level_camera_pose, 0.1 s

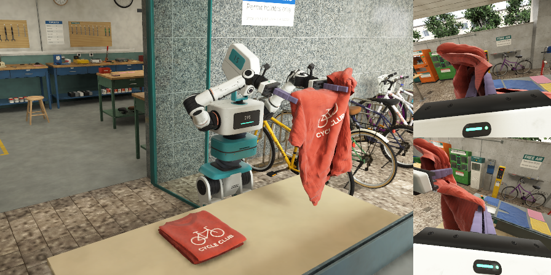R 410 322 1614, 78 31 -55, -58 0 -82, 3. L 649 271 1648, 63 1 -78, -78 0 -63, 10. Base. Camera 1741, 1 30 95, 100 -2 0
R603580653578531445442500418003 L662568662563501422422500437010 B500500500

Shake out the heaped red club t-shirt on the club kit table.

R602579653577531445442501419000 L662568662562500422422500438006
